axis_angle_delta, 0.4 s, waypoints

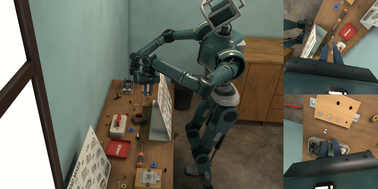R 524 -315 62, -4 -2 -100, -34 94 -1, 16. L 500 296 371, 0 -1 -100, 98 18 0, 16. Base. Camera 654 1619 1275, -8 -82 -56, -100 8 2

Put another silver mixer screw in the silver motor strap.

right position: -2.2 0.5 0.0; rotation: -0.03 0.07 1.00 30.5; gripper: 2.0
left position: 0.0 0.0 0.0
base: 0.0 0.0 0.0
